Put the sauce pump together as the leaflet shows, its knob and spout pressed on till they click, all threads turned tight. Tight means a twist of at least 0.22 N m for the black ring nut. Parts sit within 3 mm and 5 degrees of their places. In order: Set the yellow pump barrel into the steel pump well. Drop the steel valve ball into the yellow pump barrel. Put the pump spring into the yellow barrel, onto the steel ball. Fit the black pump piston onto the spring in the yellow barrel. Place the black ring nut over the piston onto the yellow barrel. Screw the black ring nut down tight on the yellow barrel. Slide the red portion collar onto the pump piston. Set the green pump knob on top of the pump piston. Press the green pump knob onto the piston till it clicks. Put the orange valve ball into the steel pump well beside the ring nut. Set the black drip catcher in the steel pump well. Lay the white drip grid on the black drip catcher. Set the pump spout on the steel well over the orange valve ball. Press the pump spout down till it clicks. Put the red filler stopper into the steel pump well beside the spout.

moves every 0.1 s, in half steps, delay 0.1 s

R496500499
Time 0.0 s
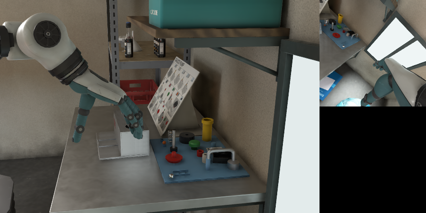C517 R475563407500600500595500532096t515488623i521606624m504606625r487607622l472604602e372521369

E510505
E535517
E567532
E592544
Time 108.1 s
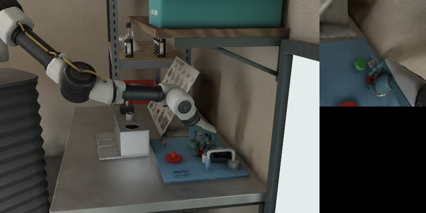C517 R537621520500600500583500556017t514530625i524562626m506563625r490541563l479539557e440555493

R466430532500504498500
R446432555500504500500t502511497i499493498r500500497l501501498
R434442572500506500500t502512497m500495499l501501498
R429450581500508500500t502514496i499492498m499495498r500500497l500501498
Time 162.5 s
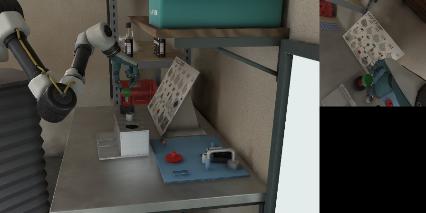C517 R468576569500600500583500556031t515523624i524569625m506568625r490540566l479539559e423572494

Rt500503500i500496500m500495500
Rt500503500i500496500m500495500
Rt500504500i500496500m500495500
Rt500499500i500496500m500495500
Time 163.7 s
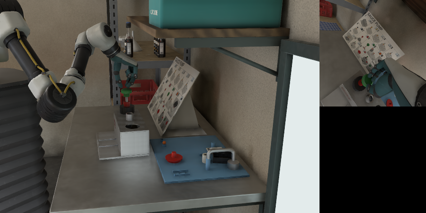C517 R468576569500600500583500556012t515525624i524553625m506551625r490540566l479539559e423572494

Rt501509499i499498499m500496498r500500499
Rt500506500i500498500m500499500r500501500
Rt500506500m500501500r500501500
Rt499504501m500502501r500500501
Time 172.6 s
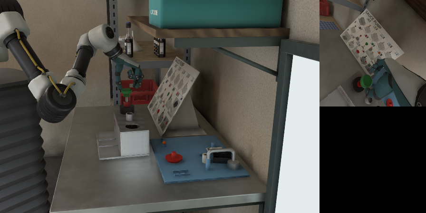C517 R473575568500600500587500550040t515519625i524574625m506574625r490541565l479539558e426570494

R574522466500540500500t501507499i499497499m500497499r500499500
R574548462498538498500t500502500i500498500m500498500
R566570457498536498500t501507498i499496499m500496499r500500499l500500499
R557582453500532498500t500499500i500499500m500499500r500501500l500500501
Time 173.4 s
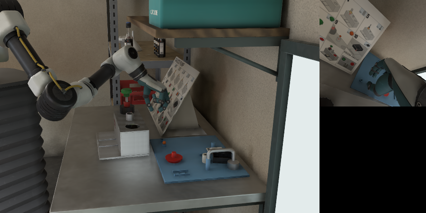C517 R500599550500600500600500503019t515531623i523565625m507565625r490540566l479539559e424569488

R527560447500522498500
R517548466500514498500
R505534487
R500520498
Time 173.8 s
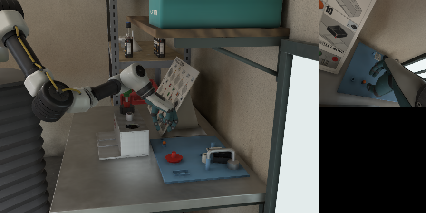C517 R506612540500600500599500490024t515527624i523566626m506566625r490540566l478539560e422569487

hold
hold
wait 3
R500496502
hold
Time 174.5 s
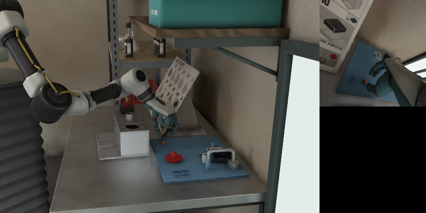C517 R505614540500600500600500490024t515527624i523566626m506566625r490540566l478539560e421570488

hold
R498496500
hold
hold
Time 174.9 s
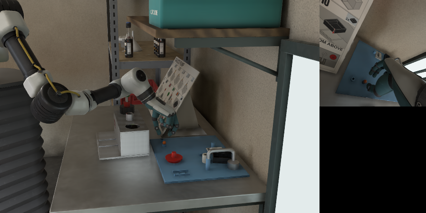C517 R506613540500600500600500490024t515527624i523566626m506566625r490540566l478539560e421570487

R497520503
R497540503t500506500i500494500m500495500
R497544503
R498530500i500494500m500495500
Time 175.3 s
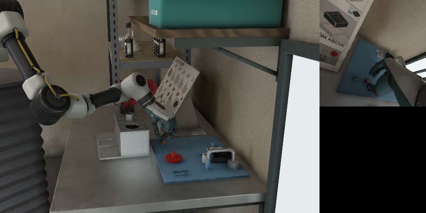C517 R505620540500600500600500490016t515531624i523562626m506563626r490540566l478539560e418573490

R498516500t500504500i500494500m500494500
Rt500504500i500494500m500495500
Rt500504500i500494500m500494500
Rt500502500i500498499m500494499
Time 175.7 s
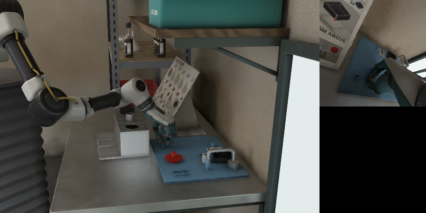C517 R505622540500600500600500490006t515535625i524557626m507556626r490540566l478539560e418574491

Rt500499500m500494500
Rt501504499i500496499m500499499
Rt501509498i499494499m500499499r500500498l501501498
Rr500500497
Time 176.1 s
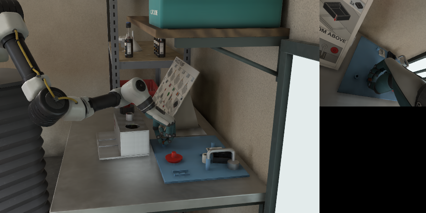C517 R505622540500600500600500490005t515535625i524556626m507554625r490540565l479539559e418574491

Rl501500497
R498486502i499494498m499498499r500500497l500500497
R498468502t501506498r500500497
R491446506r500500497l500500498
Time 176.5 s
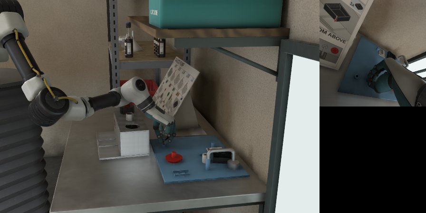C517 R505620540500600500600500490004t514536625i525556626m506554625r490540562l479539556e418573490

R478428513m500498499r500500497l500501498
R463416520
R450410525t502507498i498494498r500501498l500501498
R436418526t502508498i498493498
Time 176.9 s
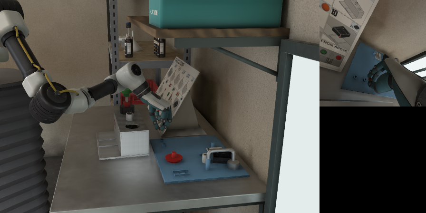C517 R499604544500600500600500490003t514536624i525555626m506554625r490540559l478540554e421568485

R423430525t503509497r500501498l500501498
R413442523i498493497m500498499
R407450524r499501498
R415464524
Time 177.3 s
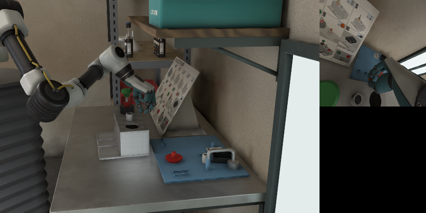C517 R482592548501600500600499490003t514537624i524555626m506553625r490541557l478541552e419569483

R433482523
R458498515r500501499l500500499
R482508510
R495510503
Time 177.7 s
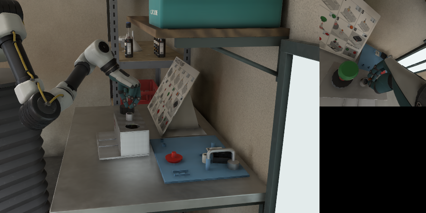C517 R473591550500600500600500490003t514537624i524556626m506553625r490542556l478542551e410578491

R498508502
R498504502
hold
hold
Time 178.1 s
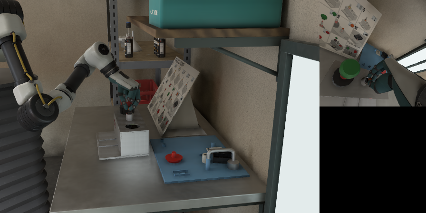C517 R473592550500600500600500490003t514537624i524556626m506553625r490542556l478541551e409579492

hold
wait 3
R499500504
hold
hold
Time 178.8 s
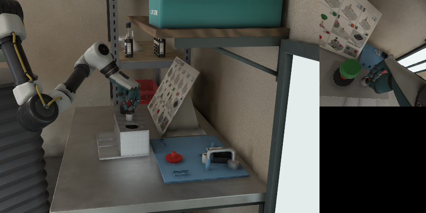C517 R473593550500600500600500490003t514537624i524556626m506553625r490542556l478541551e409579492

Ri498492497m500499500
hold
hold
R498506500
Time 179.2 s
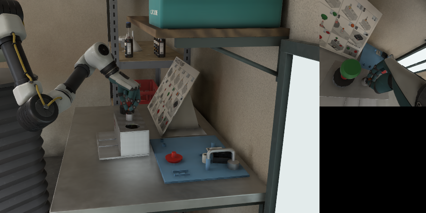C517 R473593550500600500600500490003t514537624i524555626m506554625r490542556l478541551e409579492

R500514500t502507498i498494498
R500512500t501502500i499498500m500499500
R498504502t500499500i500501500m500501500
Rt500497500i500503500m500504500
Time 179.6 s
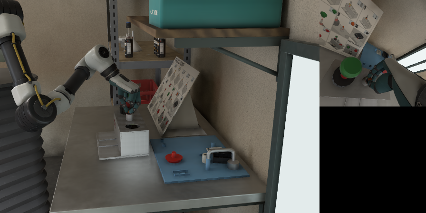C517 R473595550500600500600500490004t514535624i524556627m506553625r490542556l478541551e407580491

Rt500495500i500505500m500506500
Rt501493500i500508499m500510500r500500503l501499504
Rt501496500i500506499m500507500r500499504l500499503
Rt501499500i500503499r500498507l501498506
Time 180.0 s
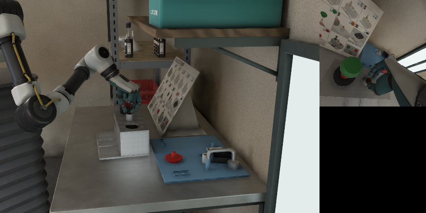C517 R473595550500600500600500490019t515529624i524564625m506563625r490542559l478540554e407580492

Rr500499504l500499503
Rr500501504l500500503
Rr500500502l500500502
Rr500500502
hold
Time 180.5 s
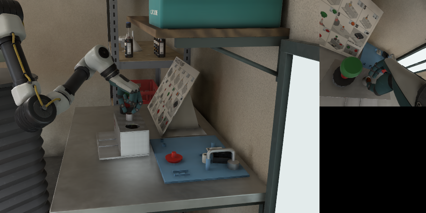C517 R473595550500600500600500490018t515530624i524564625m506564625r490541565l478539558e407580492

Rr500499501l501500501
R504490501r500499501
R514476497500502500500
R537470490r500500501l500500501
R568478481
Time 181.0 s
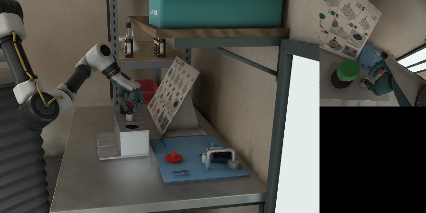C517 R477592549500600500599500489018t515530624i524564625m506564625r490540566l479539559e414575487

R590490470
R601498464500502500500
R597508459
R592520453
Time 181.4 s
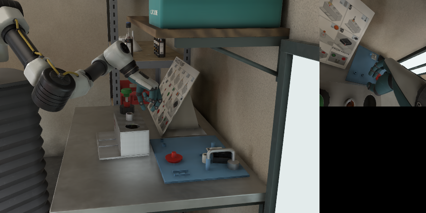C517 R498592541499600500599501489018t515530624i524564625m506564625r490540566l478539560e430553475

R584532445500502498500
R577540440
R577544438500502498500
R580542442
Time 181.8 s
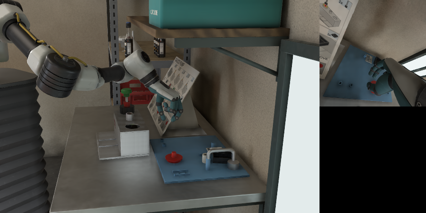C517 R513599530500600500599500487018t515530624i524564625m506564625r490540566l478539560e433547474

R586538445
R589532448
R590526454
R589524458
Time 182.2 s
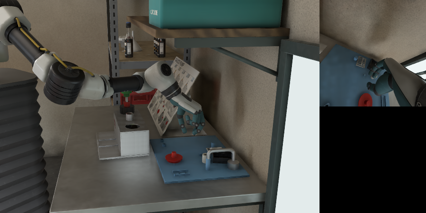C517 R534607518500600500599500487018t515530624i524564625m506564625r490540566l478539560e435555484

R580524464
R560526475
R538526488
R516526497
